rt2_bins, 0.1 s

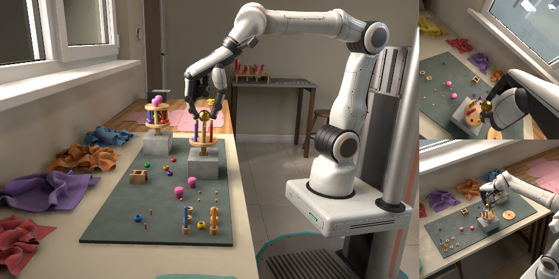R 541 27 200, -1 0 -100, 99 -16 -1, 16, tips 22 40 177, 22 91 178, 9 64 89, -15 61 79, -31 59 72. Base. Camera 745 937 410, -23 -93 -30, -97 23 1

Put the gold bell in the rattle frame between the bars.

0 129 128 119 128 128 128 253 128 128 128 128 128 128 128 128 128 128 128 128 128 128 128 128 128 128
